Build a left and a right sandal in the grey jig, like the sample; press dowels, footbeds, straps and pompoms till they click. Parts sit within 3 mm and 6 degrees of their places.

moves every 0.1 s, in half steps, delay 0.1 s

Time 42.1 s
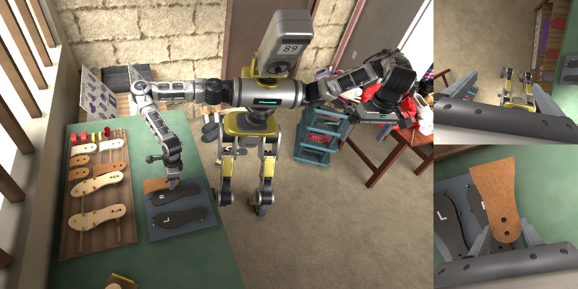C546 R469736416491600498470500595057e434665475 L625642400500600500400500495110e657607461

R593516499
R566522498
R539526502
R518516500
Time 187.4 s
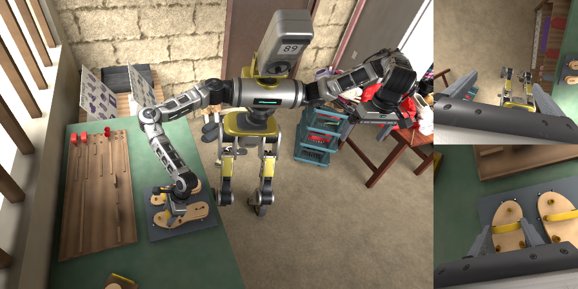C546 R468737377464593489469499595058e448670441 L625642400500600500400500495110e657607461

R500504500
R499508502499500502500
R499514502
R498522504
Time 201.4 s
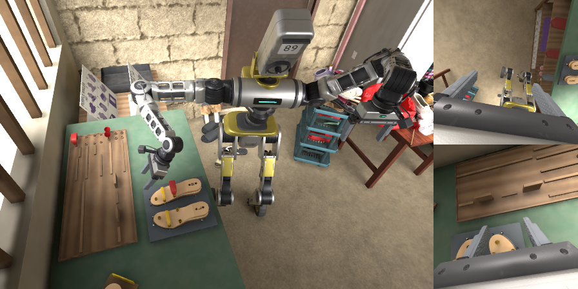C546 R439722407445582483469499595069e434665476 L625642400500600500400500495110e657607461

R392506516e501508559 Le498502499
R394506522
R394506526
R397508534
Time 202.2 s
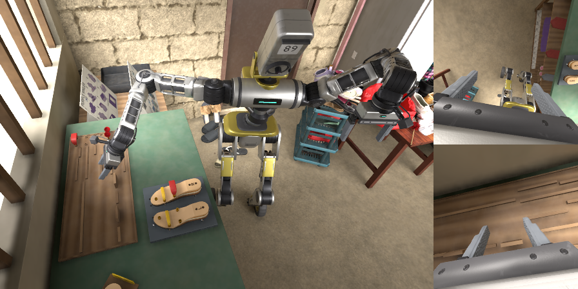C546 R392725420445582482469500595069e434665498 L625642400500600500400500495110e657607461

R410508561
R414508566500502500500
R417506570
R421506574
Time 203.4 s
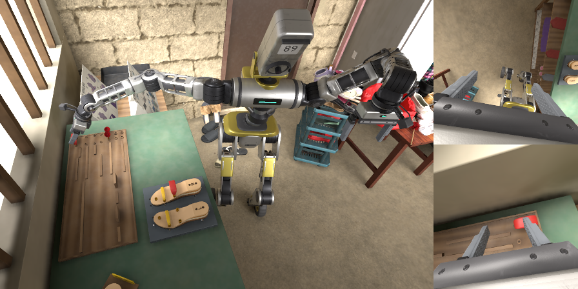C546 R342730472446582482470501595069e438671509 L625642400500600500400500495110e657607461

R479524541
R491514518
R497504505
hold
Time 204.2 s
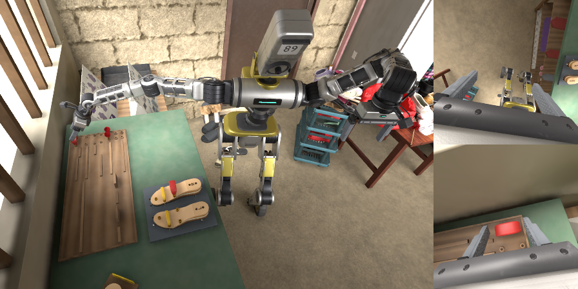C546 R338736480445582483470500595069e437676506 L625642400500600500400500495110e657607461

R500538500
R500530500
R500522500
hold
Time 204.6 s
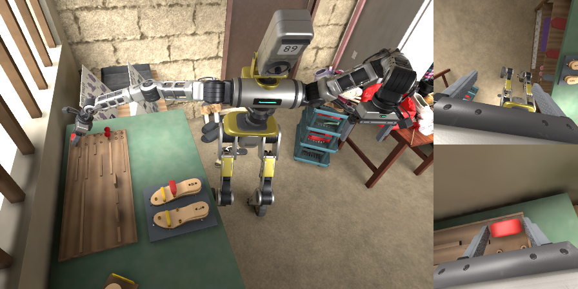C546 R338743480445582483470500595069e437680502 L625642400500600500400500495110e657607461

hold
R500500500
hold
R500500500500500500479
hold
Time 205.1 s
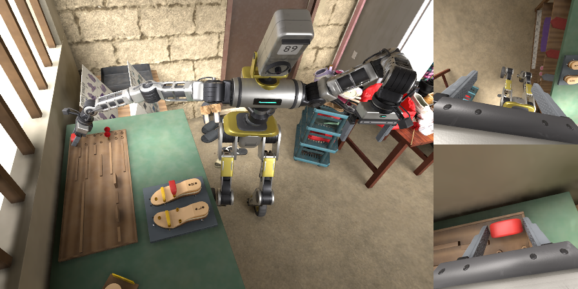C546 R338744479445582483470500595069e437681501 L625642400500600500400500495110e657607461

hold
hold
R500498500
R500486500
R504472497
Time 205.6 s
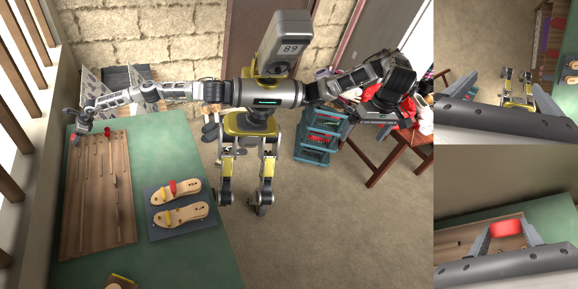C546 R338744479445582483470500595058e437681501 L625642400500600500400500495110e657607461

R513464484
R524462463
R538470439e508468533
R554478422
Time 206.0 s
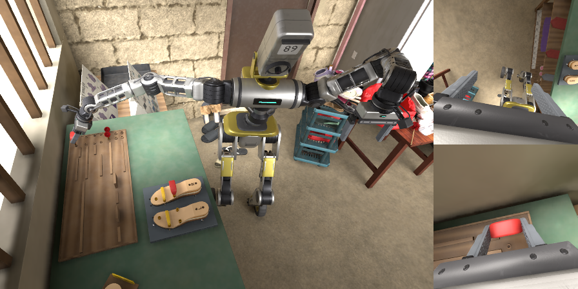C546 R342736474445582483470500595058e437674507 L625642400500600500400500495110e657607461

R560484414
R566492412
R567496413e497488494
R568496416e497496492
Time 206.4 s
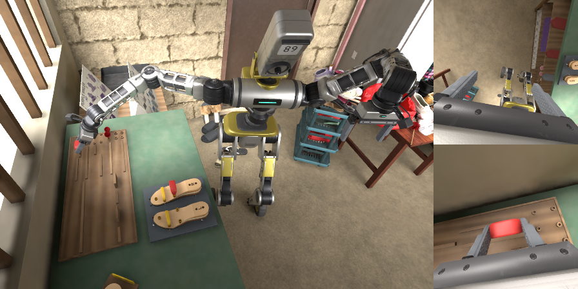C546 R356733455445582483470499595058e438667510 L625642400500600500400500495110e657607461

R569496419e493496483
R573496421e491496478
R576494422e493498478
R577494425e491500470
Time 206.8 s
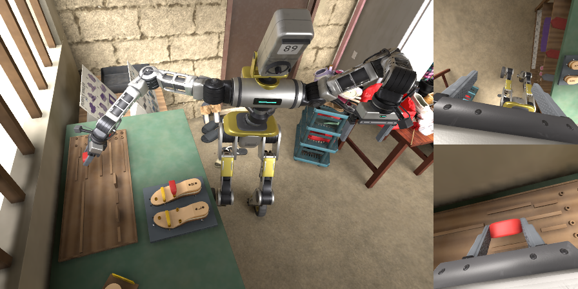C546 R372732437445582483470500595058e437666507 L625642400500600500400500495110e657607461

R578496428e491498466
R579496430e491498461
R581494431e492502455
R584496433
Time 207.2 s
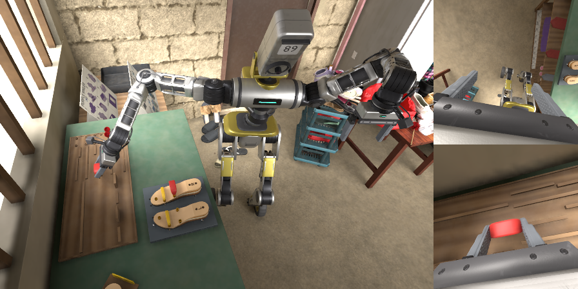C546 R390731421445582483470500595058e435666500 L625642400500600500400500495110e657607461

R587496437
R588496440
R588494442
R592496444
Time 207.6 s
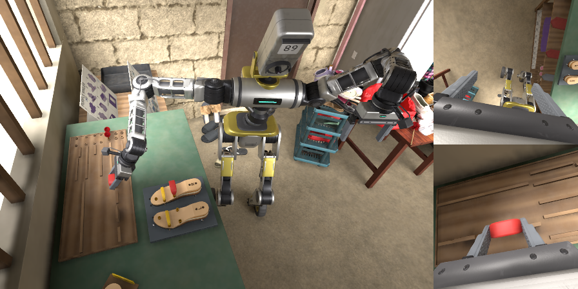C546 R409729407445582483470500595058e433665488 L625642400500600500400500495110e657607461

R593496447
R594496449
R595496452
R595494455
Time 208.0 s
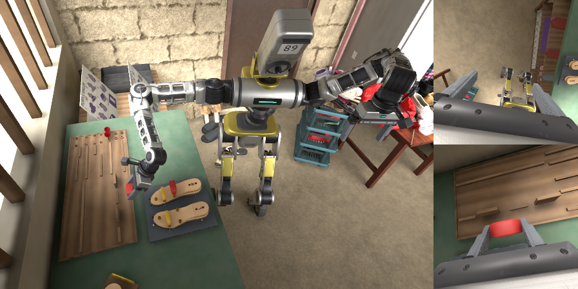C546 R430728396445582483470500595058e434665472 L625642400500600500400500495110e657607461

R599494457
R600496459e530494416
R598496463500498500500e533492418
R600496464e541494420
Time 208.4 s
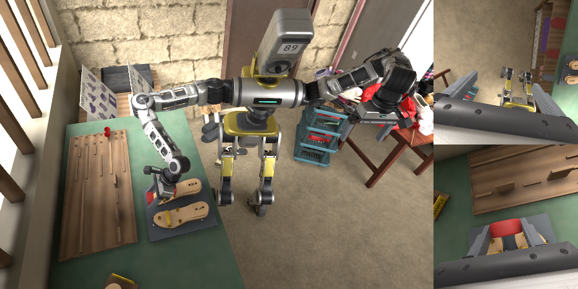C546 R452727387445582483470500595058e440664454 L625642400500600500400500495110e657606461

R600500468
R593506472
R569516479
R543520486
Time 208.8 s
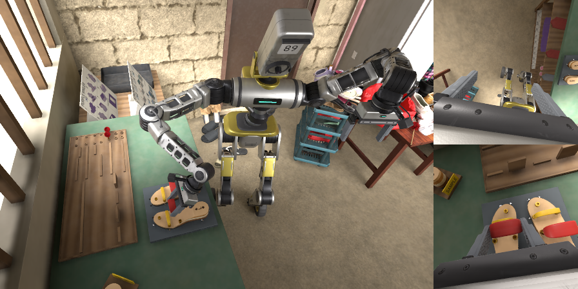C546 R474728380445582482469500595058e450664438 L625642400500600500400500495110e657607461

R521516495
hold
hold
hold
R498508499
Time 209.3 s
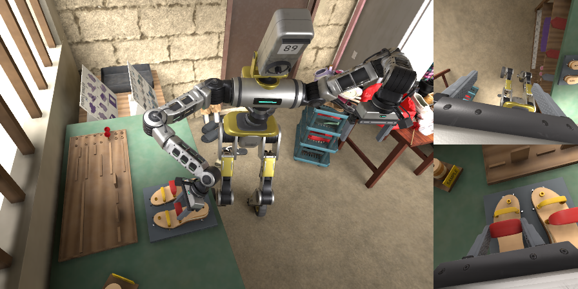C546 R478731379445582482469500595058e454666433 L625642400500600500400500495110e657607461

R498516499
R499512502
hold
R500500500
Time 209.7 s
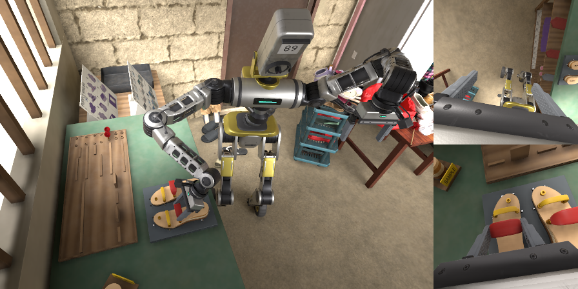C546 R477733379445582482469500595058e454667433 L625642400500600500400500495110e657607461

hold
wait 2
R500504500
R501508498
R500514500501500498500
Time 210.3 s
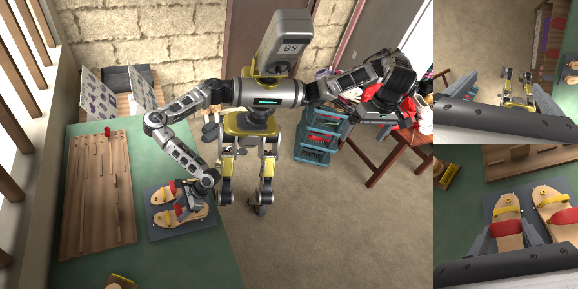C546 R477733379445582482469500595058e454667433 L625642400500600500400500495110e657607461

R499520502
R497526505503500499500
R495538506504500500500
R494546508507500499500
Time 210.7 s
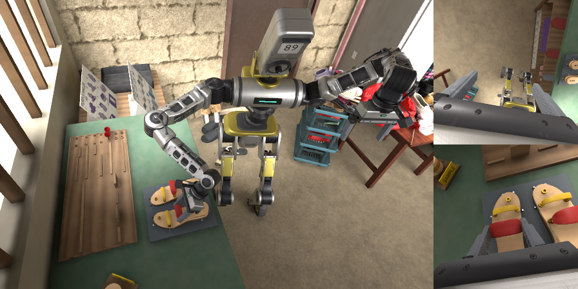C546 R477735379445581482469501595058e455668433 L625642400500600500400500495110e657607461

R494546508
R494544508
R495526504505500496500
R499508502502500496500e496492503
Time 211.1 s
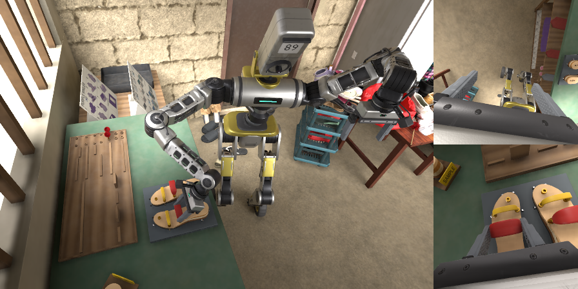C546 R477735379444581482469501595058e455668432 L626642401500600500400500495110e657607461

R500504500
hold
hold
hold
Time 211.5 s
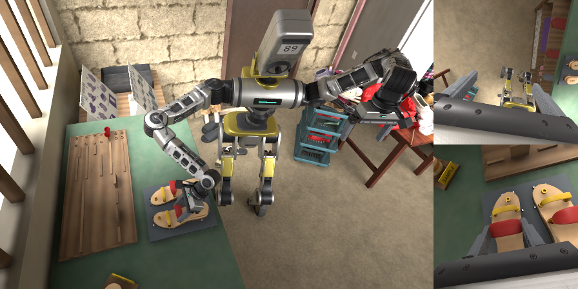C546 R477735379445581482469500595058e455667432 L625642400500600500400500495110e657607461

R500502500501500498510
hold
hold
hold
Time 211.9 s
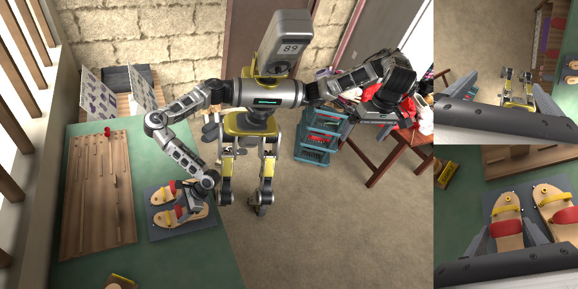C546 R477735379445582482469500595068e455667432 L625642400500600500400500495110e657607461

R500498500
R500488500
R500472500
R499458502
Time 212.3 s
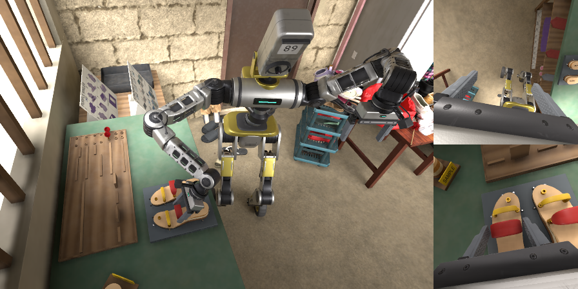C546 R477733379445582482469500595068e454667433 L625642400500600500400500495110e657607461

R491450504501498498500
R467456512505494496500
R440470525505490494500
R419486535506486492500
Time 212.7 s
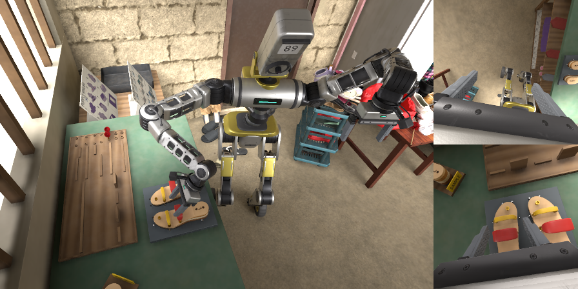C546 R472723381448584482466499594068e450663437 L625642400500600500400500495110e657607461

R409496541509484491500
R408502547510484489500
R411504551509484491500
R413506554509482491500
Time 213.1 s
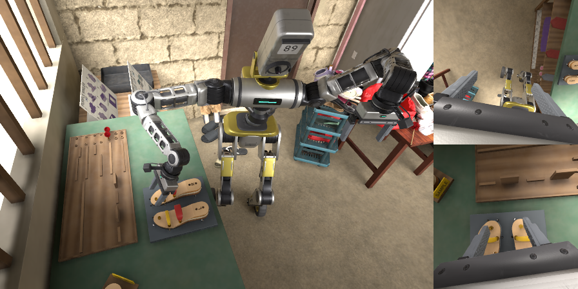C546 R452722391457588482455496589068e438663458 L625642400500600500400500495110e657607461

R416508558510482489500
R419508561510484489500
R419506564509484491500
R422506568509482491500e503512585
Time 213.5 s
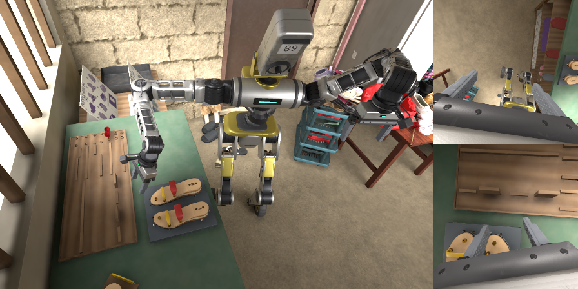C546 R434724404466593483443494582068e433665479 L625642400500600500400500495110e657607461

R425506571509482491500e506514580
R428508573510482489500e510512573
R429508576510482489500e513512563
R432506580509484491500
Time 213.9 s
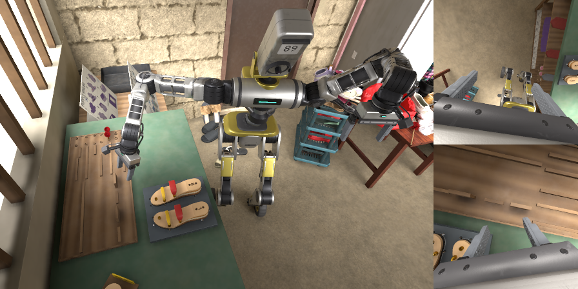C546 R417725420476596486432493573068e434667497 L625642400500600500400500495110e657607461

R436506584509484491500
R440506586509482491500
R442504585509482491500
R443506588509484491500e514504534
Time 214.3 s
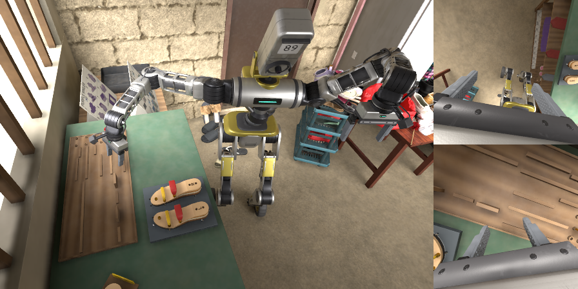C546 R403727438484598490423494563068e438668510 L625642400500600500400500495110e657607461

R446506591509484491500e512504529
R450506591509484491500e510502523
R452506592509484491500e509500518
R455506596509484491500e508500515
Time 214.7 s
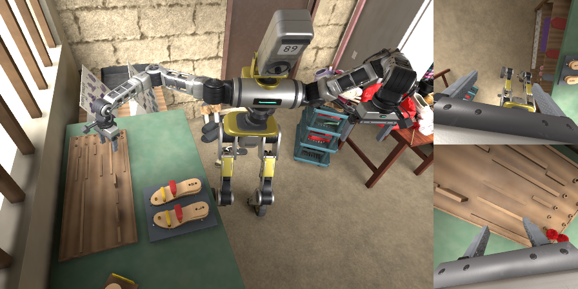C546 R391728459492600495415496553068e440669516 L625642400500600500400500495110e657607461

R457506597509484491500e504498509
R460510594509484491500e501498503
R466518588508486493500
R475522566506490497500
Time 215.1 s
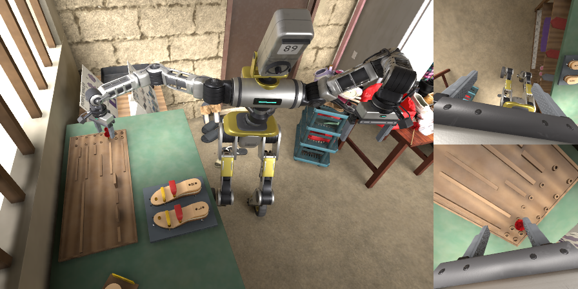C546 R381730480500600501410500543068e441669519 L625642400500600500400500495110e657607461

R485524542505494498500
R493514519
hold
R500500500
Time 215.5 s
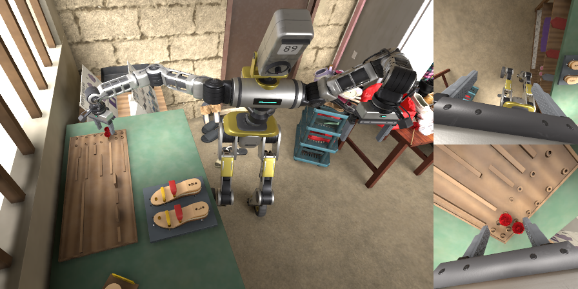C546 R378734488501600503408500539068e441669518 L625642400500600500400500495110e657607461

R500500500500500500500
hold
R501504498500500500467
R498518499
R498530499
R500532500
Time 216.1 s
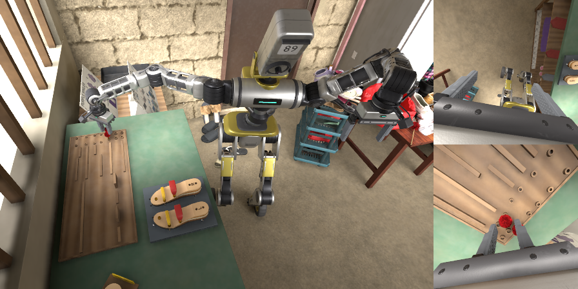C546 R378736488501600504408500539035e441669518 L625642400500600500400500495110e657607461

R500526500e498518495
R500514500e501514498
hold
hold
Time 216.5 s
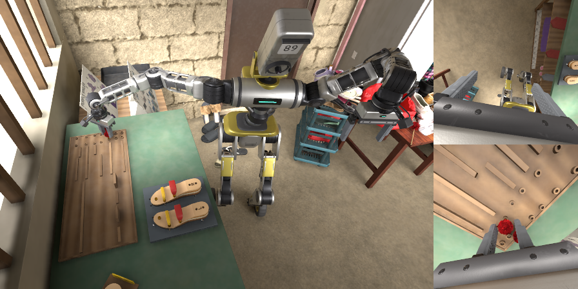C546 R378741488501600503408500539035e441672517 L625642400500600500400500495110e657607461

hold
R500500500500500500477
hold
hold
hold
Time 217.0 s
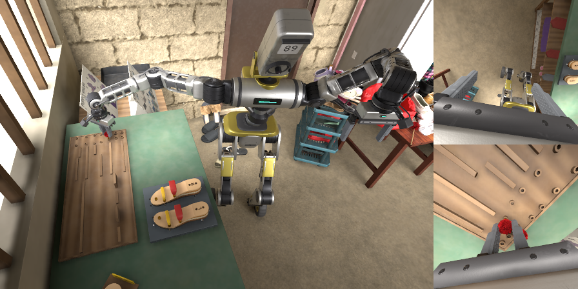C546 R378741488501600503408500539024e441672517 L625642400500600500400500495110e657607461

R500498500
R500486500
R502474496
R512464486
R524460472
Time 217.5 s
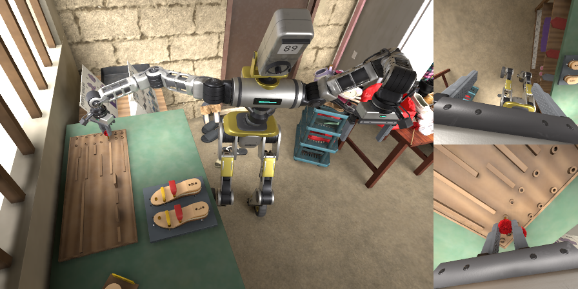C546 R378738487501600503408500539024e441671517 L625642400500600500400500495110e657607461

R545466449
R560476427e504494509
R566486420e500500500
R569492419e497500494
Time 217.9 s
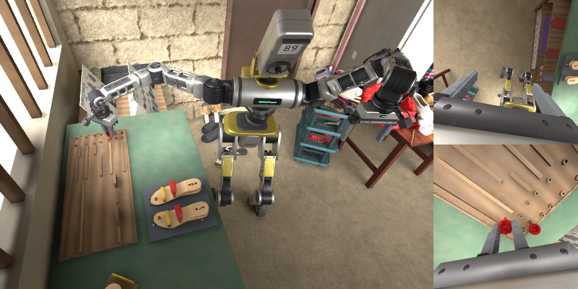C546 R387731477501600504408499539024e442668520 L625642400500600500400500495110e657607461

R570496417e492502485
R570496417498498499500
R570496417
R570498417
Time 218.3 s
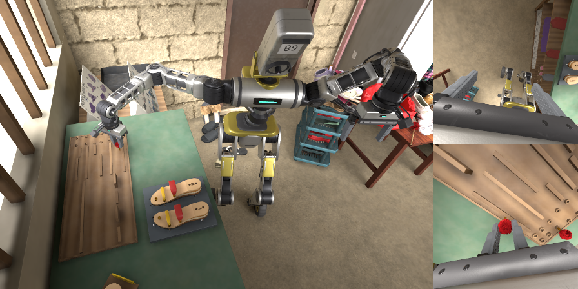C546 R403729458501600503408499538024e441668517 L625642400500600500400500495110e657607461

R568498416
R568496416e480500447
R569496419e482504443
R569496419
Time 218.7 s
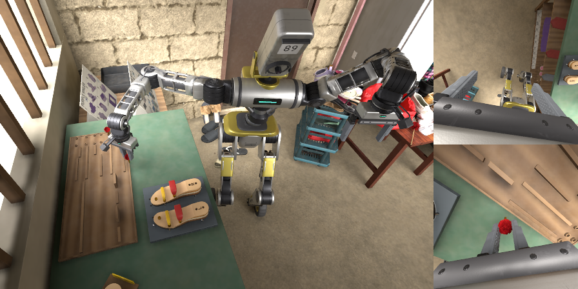C546 R419729440501600503408500538024e437667507 L625642400500600500400500495110e657607461

R568496416
R568496416
R570496417
R569496419
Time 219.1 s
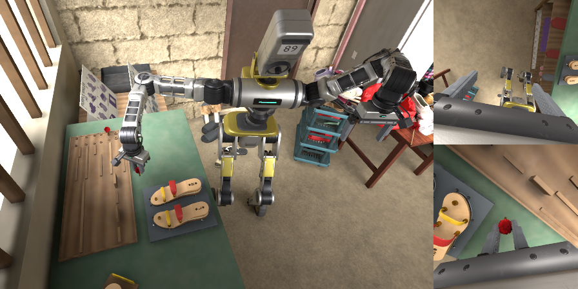C546 R434728421501600503408500538024e433666491 L625642400500600500400500495110e657607461

R566500420500498500500
R564508425
R547516443
R529522466
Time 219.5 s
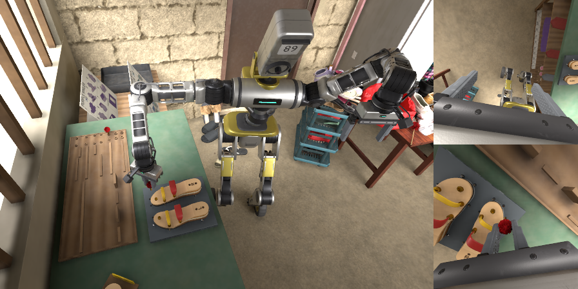C546 R450728404501600504407499537024e434664472 L625642400500600500400500495110e657607461

R513516484
hold
hold
hold
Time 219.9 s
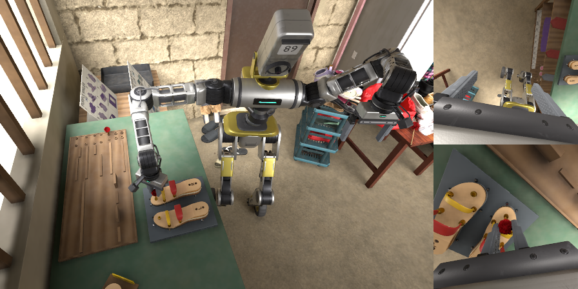C546 R454731399501600503407500538024e436665466 L625642400500600500400500495110e657607461

hold
R499504502
R499510502503500499500
R499508502
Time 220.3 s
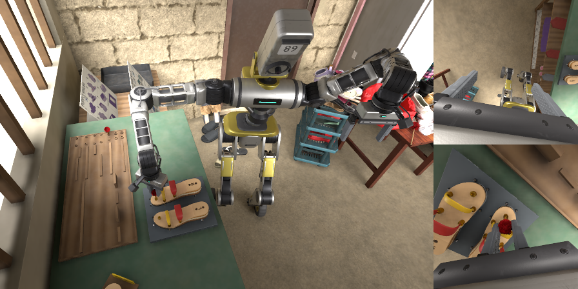C546 R453732399501600503407500538024e435665466 L625642400500600500400500495110e657607461

hold
hold
R500502500
R500504500e499494497
R500508500
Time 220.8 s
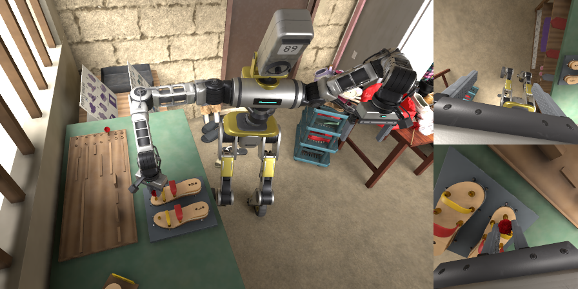C546 R453733399501600504407499537024e436665466 L625642400500600500400500495110e657607461

R500512500499500502500
R498522504502500501500
R497526505504500500500
R496536507
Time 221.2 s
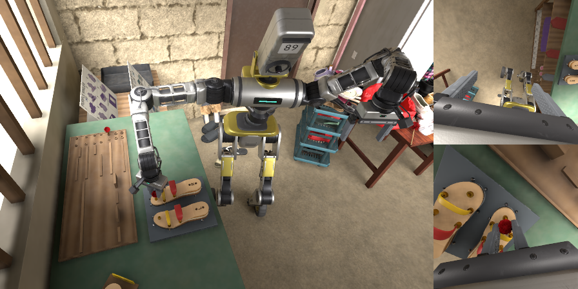C546 R453734399501600504407499538024e436664465 L625642400500600500400500495110e657606461

R495544509506500501500
R494544511
R494540511
R497524505503500499500
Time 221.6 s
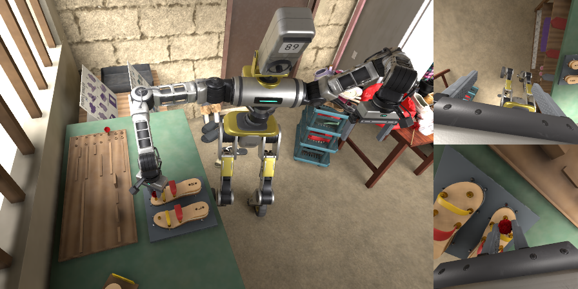C546 R453735399500600505407499538024e436664465 L626642400500600500400500495110e658606461

R499506502500500500500
R500502500
hold
hold
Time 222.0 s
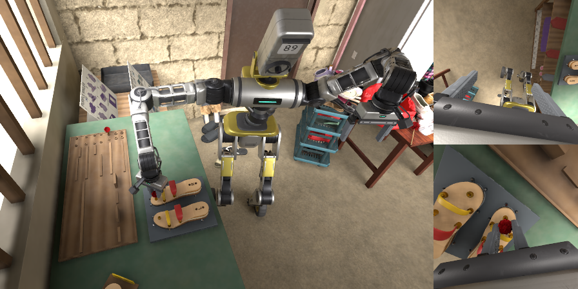C546 R453734399501600504407499538024e436665465 L625642400500600500400500495110e657607461

hold
R500502500500500500511
hold
hold
hold
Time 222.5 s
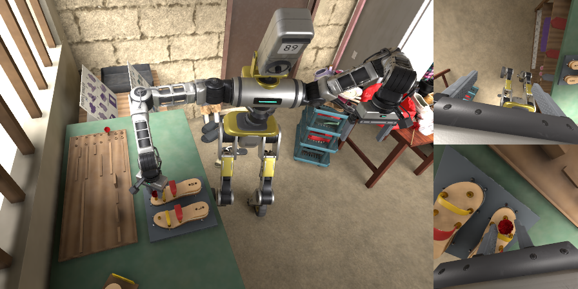C546 R453735399501600504407499538035e436665465 L625642400500600500400500495110e657606461

R500498500
R500486500
R499470502
R495454506
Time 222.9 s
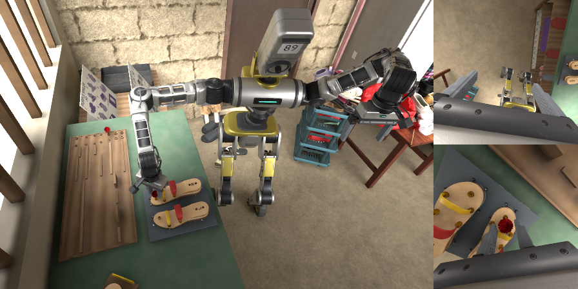C546 R453733399501600504407499538035e436664466 L625642400500600500400500495110e657606461

R487448516
R468458540
R448474565
R438488581497500501500e494512594
